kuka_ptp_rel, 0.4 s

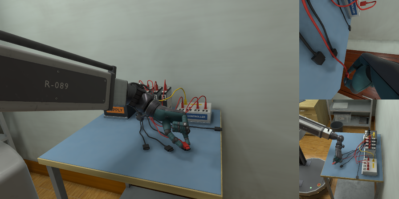R joints 7 69 52 -59 -78 45, 500 -235 65, -59 -46 -66, 62 -78 -1, 0, tips 14 36 121, 16 63 122, 7 32 70, -8 29 64, -17 31 56. Torso joints 700. Base. Camera 3 -329 386, 88 35 -31, 34 -94 -9

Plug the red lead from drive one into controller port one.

PTP_REL {A1 2.40, A2 7.09, A3 -29.4, A4 8.76, A5 12.44, A6 -9.24}
SET_thumb({thumb_x 1.4, thumb_y 6.8, thumb_z -2.5})
SET_index({index_x 1.8, index_y -6.4, index_z -1.9})
SET_middle({middle_x 1.0, middle_y 0.2, middle_z 0.7})
SET_little({little_x 0.9, little_y -0.1, little_z 0.0})
